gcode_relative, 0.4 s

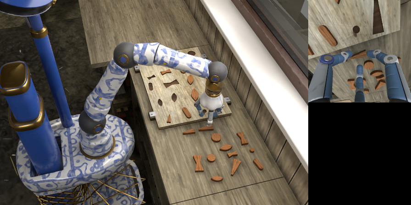R 516 -121 861, 0 1 -100, 66 -75 -1, 42, tips 0 -29 147, 25 15 147, -25 15 147. Base. Camera 90 -921 1943, 16 64 -75, 97 -25 0

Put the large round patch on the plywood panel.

G91 G1 X-21.4 Y-88.9 Z-1.2 A0.1 B0.1 C-4.8 S42.2
